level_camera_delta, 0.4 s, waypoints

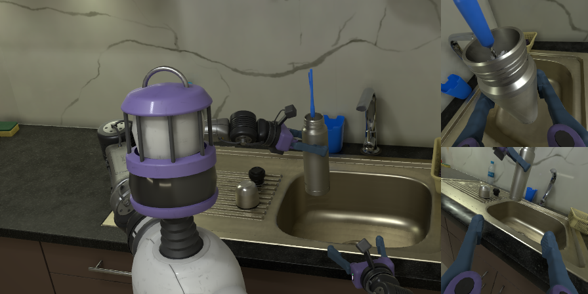R 207 954 1201, -17 10 98, 99 0 17, 100. L 160 842 1505, 89 42 20, 22 0 -98, 66. Camera 1900, -5 48 88, 99 11 0

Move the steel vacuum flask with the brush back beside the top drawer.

R500500500 L465495641501467500490
